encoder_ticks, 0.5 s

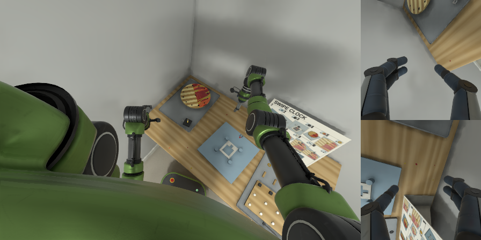R joints -5 51 34 4 -113 9, 707 -160 1054, 20 -1 -98, 98 -6 20, 93, tips 0 -55 146, 12 54 147, -12 54 147. L joints 18 -22 137 0 -107 0, 404 329 1113, 70 24 -67, -64 -21 -74, 55, tips 0 37 145, 12 -35 147, -12 -35 147. Torso joints 823. Base. Camera 94 21 1809, 43 16 -89, 34 -94 0
1988,2625,2436,2098,764,2152,93,0,-55,146,12,54,147,-12,54,147,2258,1799,3610,2046,826,2050,55,0,37,145,12,-35,147,-12,-35,147,823,0,0,2048

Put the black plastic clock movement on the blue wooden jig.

1872,2565,2452,2324,945,2686,71,0,-40,146,12,42,147,-12,42,147,2258,1799,3610,2046,826,2051,56,0,37,145,12,-36,147,-12,-36,147,823,0,0,2048
